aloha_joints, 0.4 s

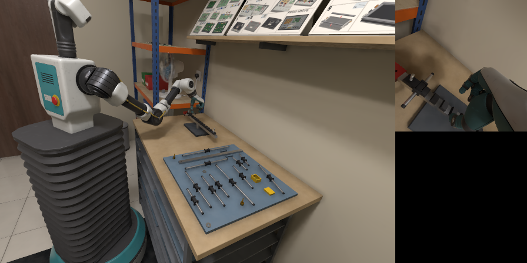R joints 48 5 78 -11 -90 24, 643 -299 120, 0 4 -100, 87 -49 -2, 27, tips 15 17 125, 15 76 125, 6 43 74, -10 40 65, -22 40 59. Torso joints 329. Base. Camera -477 -846 542, 82 38 -42, 46 -89 9
[0.845, 0.080, 1.359, -0.185, -1.572, 0.424, 0.28, 0.015, 0.017, 0.125, 0.015, 0.076, 0.125, 0.006, 0.043, 0.074, -0.010, 0.040, 0.065, -0.022, 0.040, 0.059, 0.329, 0.000, 0.000, 0.000]

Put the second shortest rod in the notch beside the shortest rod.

[0.757, 0.247, 1.479, -0.181, -1.692, 0.631, 0.28, 0.015, 0.017, 0.125, 0.015, 0.076, 0.125, 0.006, 0.043, 0.073, -0.010, 0.040, 0.065, -0.021, 0.039, 0.059, 0.329, 0.000, 0.000, 0.000]
